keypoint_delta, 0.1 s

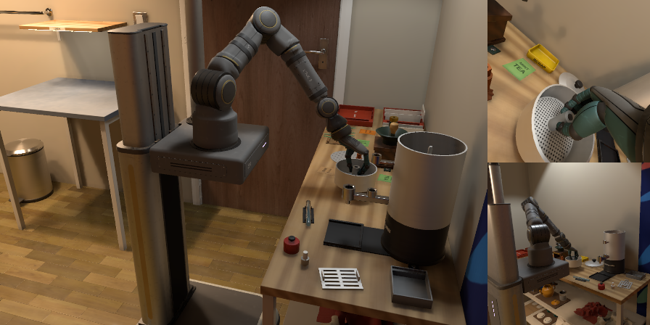R 346 581 1198, 0 100 0, 84 0 -54, 14, tips 13 26 104, 20 52 105, 5 53 105. Base. Camera 661, 0 42 91, 100 1 0

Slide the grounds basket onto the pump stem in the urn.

R507432477511501493488501508t501515495i499493498m500493497 B500500500
